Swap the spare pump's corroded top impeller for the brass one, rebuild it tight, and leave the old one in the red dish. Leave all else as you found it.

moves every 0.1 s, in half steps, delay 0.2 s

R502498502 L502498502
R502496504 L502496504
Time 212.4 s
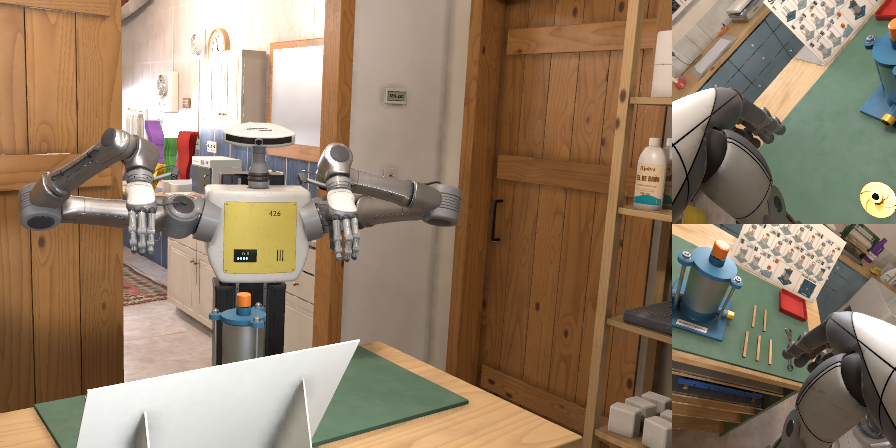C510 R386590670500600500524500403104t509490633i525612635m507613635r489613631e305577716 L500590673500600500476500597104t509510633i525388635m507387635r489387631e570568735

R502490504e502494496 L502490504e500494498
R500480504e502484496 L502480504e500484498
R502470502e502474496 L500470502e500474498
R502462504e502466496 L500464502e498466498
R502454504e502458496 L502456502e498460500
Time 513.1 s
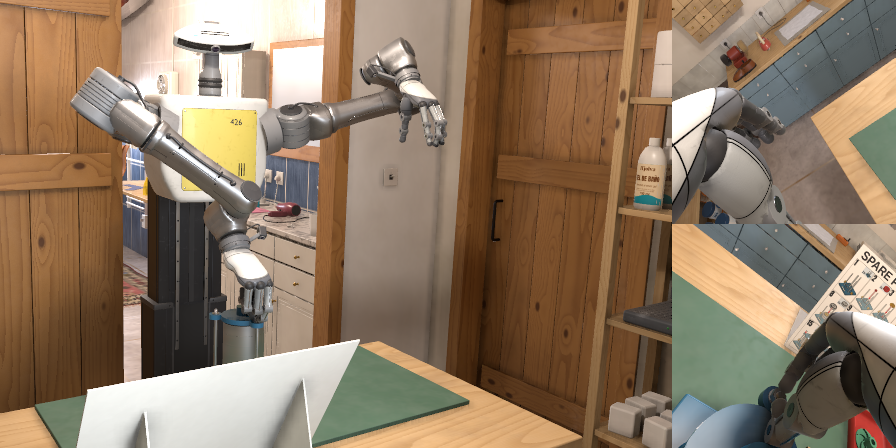C510 R459615606500600501549501413000t518538622i519562623m507548572r489545564e383508608 L546523695500600500444500583104t509510633i525388635m507387635r489387631e551495801

R501500503499612502500t500510497m500501498r500501498
R501500503497610503500t500510497
R501500503499610504500t500510497i501493497m500501499
R500502500499612502500t500510497
R500502500500612500500t500509497
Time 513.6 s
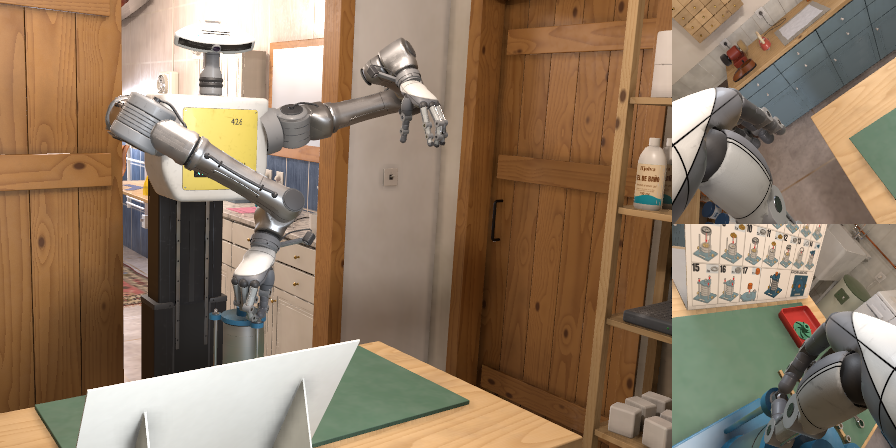C510 R459615607501600500454501411000t518538622i519562623m507548568r489546560e401518612 L547523695500600500444500583104t509510633i525388635m507387635r489387631e551495801

R500502500500610500500t500509497
R500504500500610500500t500508497e531540520
R498504499500610500500t500508497i502491496
R499502497500610500500t500508497
R499502497500610500500t500507497
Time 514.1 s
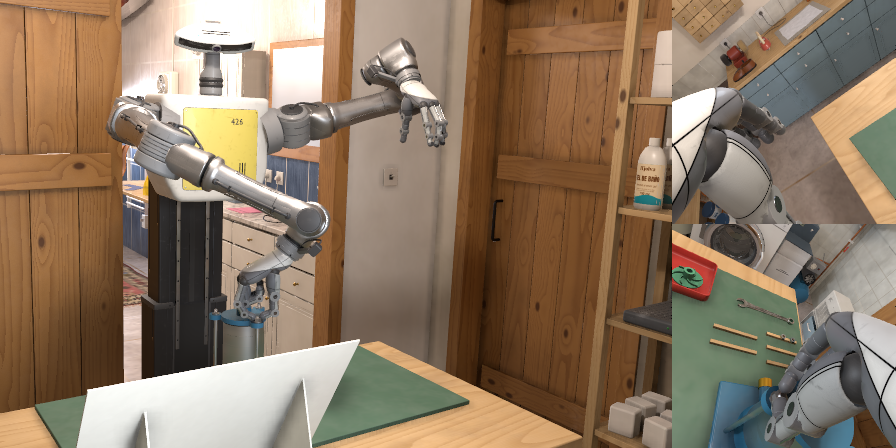C510 R460615608500600500400500491000t518540622i519563623m507549568r489546560e410530617 L546523695500600500444500583104t509510633i525388635m507387635r489387631e551495801

R499504497500610500500t500507498i501491496
R499504497500612500500t500507498
R497504497501612498500t500507498
R497504497499610497500t500507498
R497504497501610498500t500507498
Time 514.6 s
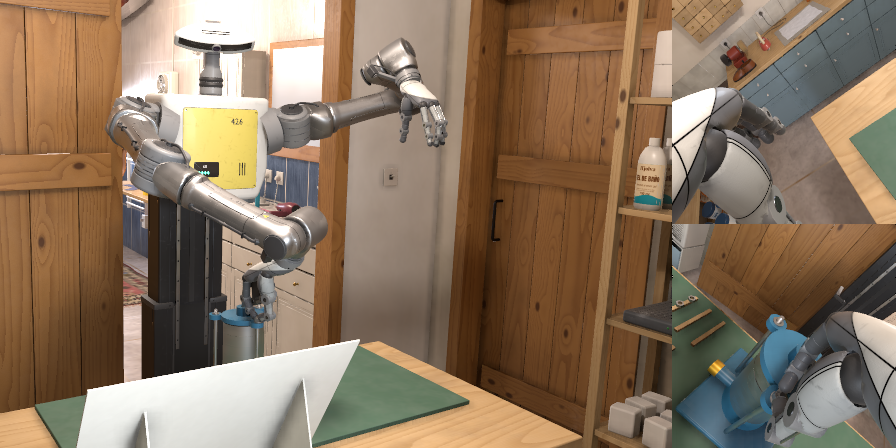C510 R461615607499600500437500578000t518540622i519563623m507549568r489546560e405540617 L546523695500600500444500583104t509510633i525388635m507387635r489387631e551495801

R497504497501612498500t500507498
R495504496501612498500t499503499i501495498m500500501r500500501
R495504496501612498500t499502499i501496498m500499503r500499503
R494504498501610498500t499502499m500499504r500499504e388500492
R494504498501610498500t499503500m500499504
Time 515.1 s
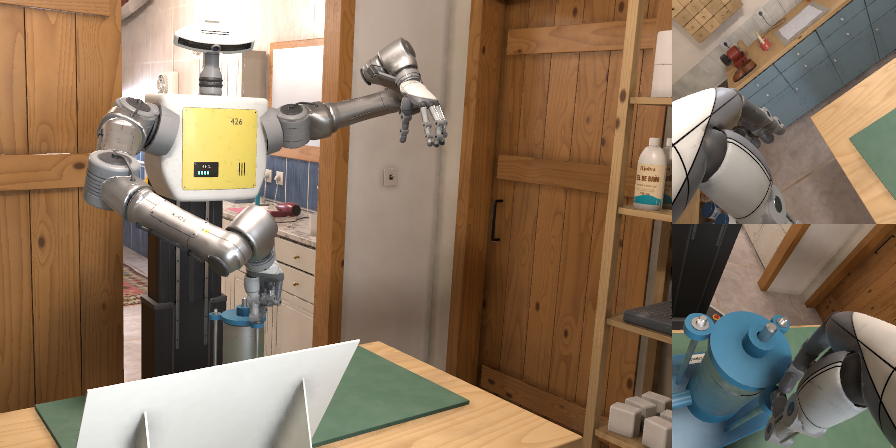C510 R461615607499600499531501595000t518540622i519563623m507549568r489546560e380546611 L546523695500600500444500583104t509510633i525388635m507387635r489387631e551495801

R494504498501608496500t499503500r500499502
R494502498499602496500t499503500
R496502501499584497500t499503499m500500501r500500501e474428489
R496504501501546498500t499503499r500500501
R497504501501516498500t499504499
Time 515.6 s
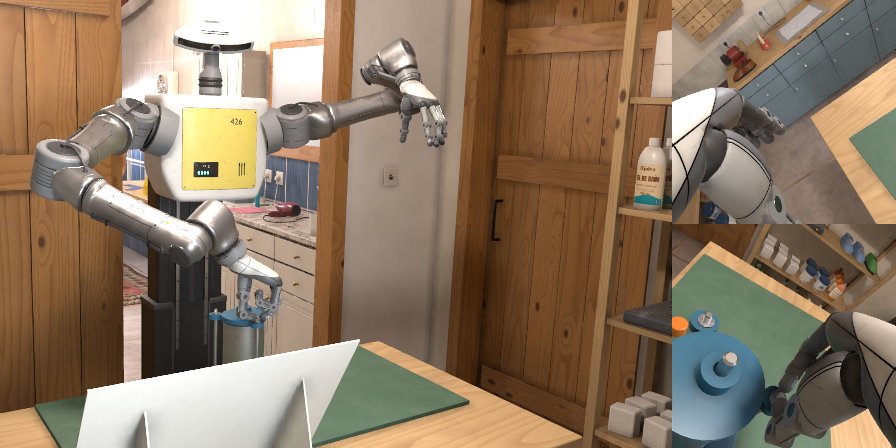C510 R460615606499600499596501529000t518539622i519563623m507547572r489545564e357540609 L546523695500600500444500583104t509510633i525388635m507387635r489387631e551495801

R496504501501502498500t499504499
Rt499504500i500497500
Rt499504500
R497498501t499504499
Rt499504499
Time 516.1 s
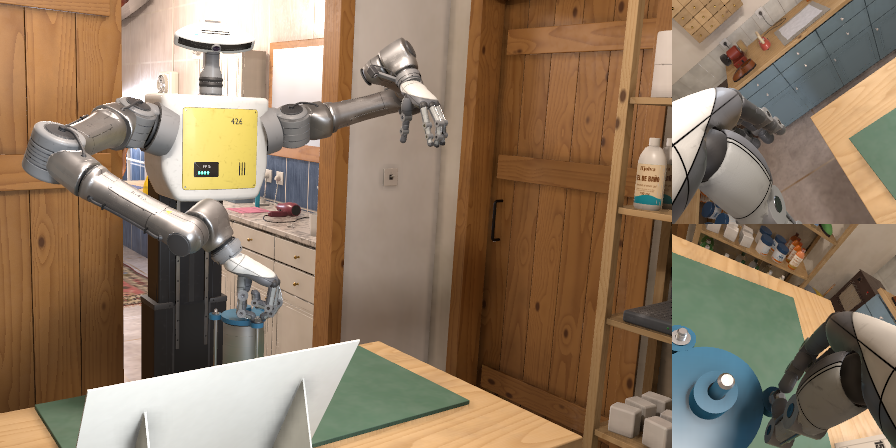C510 R460615606500600500600500509000t518539621i519562622m507547573r489545565e356533608 L546523695500600500444500583104t509510633i525388635m507387635r489387631e551495801

Rt499504499i501496499
Rt499504499
R497498501t499504499
Rt499504499
Rt499504499i500496498
Rt499506498i500495498
Rt499505498
